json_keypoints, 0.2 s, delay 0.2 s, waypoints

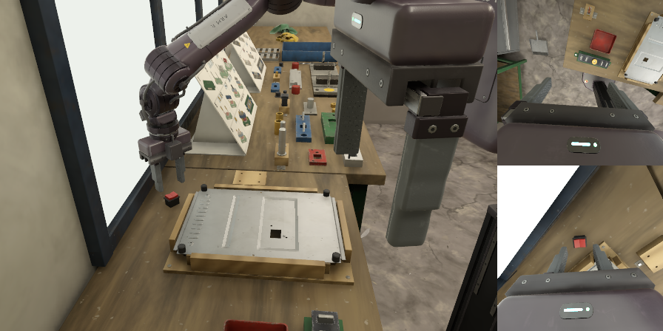R 626 -241 916, 0 0 -100, -77 -63 0, 49. L 388 323 1249, 0 0 -100, 0 -100 0, 110. Base. Camera 493 560 1391, -6 -87 -48, -100 7 -1
{"right": {"points": [626.6, -240.6, 1036.4, 653.2, -218.8, 916.3, 599.6, -262.7, 916.5]}, "left": {"points": [388.4, 323.5, 1369.1, 388.2, 258.4, 1249.2, 388.1, 388.4, 1249.0]}, "base": [0.0, 0.0, 0.000]}

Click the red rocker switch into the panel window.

{"right": {"points": [627.6, -240.1, 1028.0, 654.2, -218.6, 907.8, 600.2, -262.0, 908.1]}, "left": {"points": [389.5, 323.3, 1368.7, 389.3, 258.3, 1248.8, 389.3, 388.3, 1248.7]}, "base": [0.6, 0.5, 0.000]}
